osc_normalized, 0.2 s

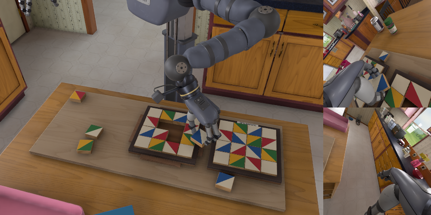R 484 -157 263, 0 0 -100, 100 0 0, 96, tips 15 -12 123, 21 106 124, 4 106 125, -13 107 122, -28 104 102. L 383 601 84, -7 1 -100, 8 -100 -1, 40, tips 14 -19 124, 24 -74 126, 6 -74 125, -10 -43 56, -22 -42 51. Base. Camera 873 974 754, -49 -55 -68, -75 67 0

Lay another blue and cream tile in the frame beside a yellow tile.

[0.000, 0.000, 0.000, 0.000, 0.000, 0.000, -1.00, 0.000, 0.000, 0.000, 0.000, 0.000, 0.000, 0.000, 0.000, 0.000, 0.000, 0.000, 0.000, 0.000, 0.000, 0.000, 0.031, -0.278, -0.002, -0.001, 0.018, 0.220, 0.48, 0.000, 0.009, 0.000, 0.000, 0.000, 0.000, 0.005, -0.006, 0.006, 0.000, 0.000, 0.000, 0.000, 0.000, 0.000, 0.000, 0.000, 0.000]
